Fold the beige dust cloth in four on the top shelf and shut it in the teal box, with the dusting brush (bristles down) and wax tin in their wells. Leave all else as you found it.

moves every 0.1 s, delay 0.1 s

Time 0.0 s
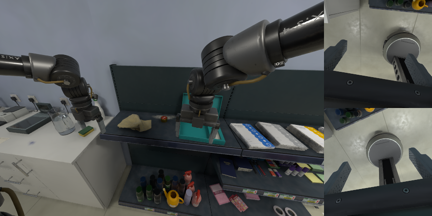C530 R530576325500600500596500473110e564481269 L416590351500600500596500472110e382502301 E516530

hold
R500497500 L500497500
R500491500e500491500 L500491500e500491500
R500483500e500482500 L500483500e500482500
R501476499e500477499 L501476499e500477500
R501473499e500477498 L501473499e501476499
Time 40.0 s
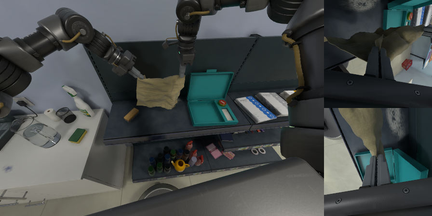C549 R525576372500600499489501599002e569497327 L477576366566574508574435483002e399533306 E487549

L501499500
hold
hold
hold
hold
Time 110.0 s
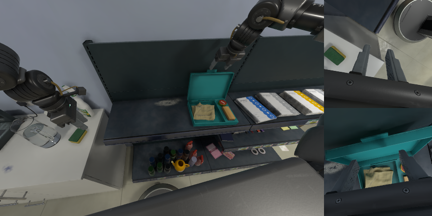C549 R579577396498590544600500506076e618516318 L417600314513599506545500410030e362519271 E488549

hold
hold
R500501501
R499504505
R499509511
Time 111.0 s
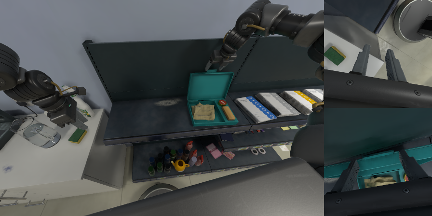C549 R578587407498590543600500506076e612521325 L417600313513599506545500410030e362519270 E487549

R500511506
R500506502
R500502501
R500501500500500500497
hold
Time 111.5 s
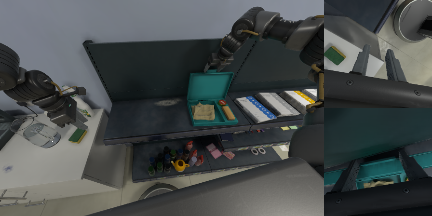C549 R578590409497590544600500506073e611523327 L417600314513599506545500410030e362519271 E487549

R500501500500500500497
hold
R501501500500500500497
hold
R500501500500500500497
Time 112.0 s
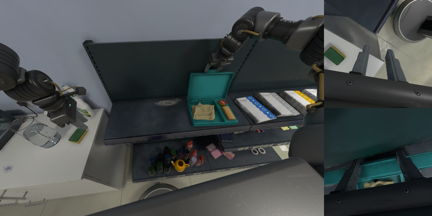C549 R578590409497590544600500506067e612523326 L417600314513599506545500410030e362519271 E487549

hold
R500501500500500500497
hold
hold
R500501500500500500496
R500501500500500500509
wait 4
R501498492
R501496482499500500500e510493491
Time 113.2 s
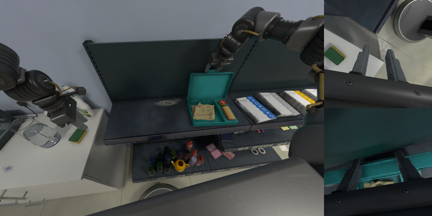C549 R578590408498589545600500506064e613523325 L417600314513599506545500410030e362519271 E487549

R502493468498500500500
R502493456
R503497448497500500500
R504502445
R504509446497500499500e524503478
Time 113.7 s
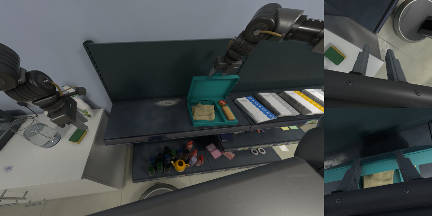C549 R579587386497590543600500506064e625522316 L417600314513599506545500410030e362519271 E487549

R504514448497500499500e521500478
R504520449e518501480
R503525451496499499500e517507484
R503530455e515512487
R503533459
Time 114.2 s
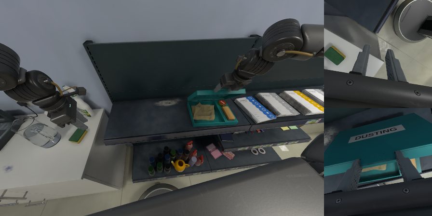C549 R581597360498592540600499506064e635524306 L417600314513599506545500410030e362519271 E487549

R502534466498500500500
R502534472
R502533477498500499500
R501530482498500499500
R501528485
